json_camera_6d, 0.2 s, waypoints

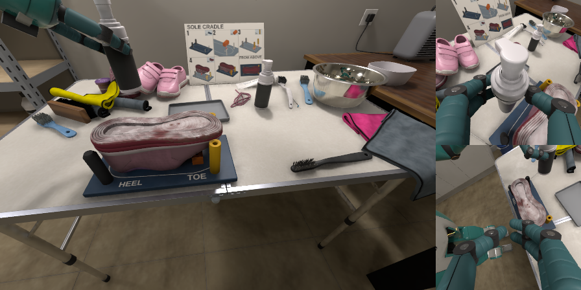R 36 -167 156, -61 69 40, 14 -41 90, 4, tips 0 -11 145, 12 10 147, -12 10 147. L -191 -187 319, 53 6 85, 77 38 -51, 27, tips 0 23 144, 12 -21 146, -12 -22 146. Base. Head -6 41. Camera 294, 0 -75 -66
{"right": {"position": [0.036, -0.167, 0.156], "rotation": [-0.783, -0.602, -0.154, 0.136, -0.408, 0.903], "gripper": 0.004, "thumb": [0.000, -0.011, 0.145], "index": [0.012, 0.010, 0.147], "middle": [-0.012, 0.010, 0.147]}, "left": {"position": [-0.191, -0.187, 0.319], "rotation": [0.350, -0.924, -0.156, 0.772, 0.378, -0.511], "gripper": 0.027, "thumb": [0.000, 0.023, 0.144], "index": [0.012, -0.021, 0.146], "middle": [-0.012, -0.022, 0.146]}, "base": [0.000, 0.000, 0.000], "head": [-0.104, 0.721]}

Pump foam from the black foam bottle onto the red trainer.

{"right": {"position": [0.028, -0.167, 0.155], "rotation": [-0.783, -0.602, -0.154, 0.137, -0.408, 0.903], "gripper": 0.004, "thumb": [0.000, -0.010, 0.144], "index": [0.012, 0.010, 0.146], "middle": [-0.012, 0.010, 0.147]}, "left": {"position": [-0.170, -0.156, 0.286], "rotation": [0.406, -0.905, -0.125, 0.708, 0.398, -0.583], "gripper": 0.013, "thumb": [0.000, 0.004, 0.137], "index": [0.012, -0.008, 0.141], "middle": [-0.012, -0.007, 0.141]}, "base": [0.000, 0.000, 0.000], "head": [-0.104, 0.720]}
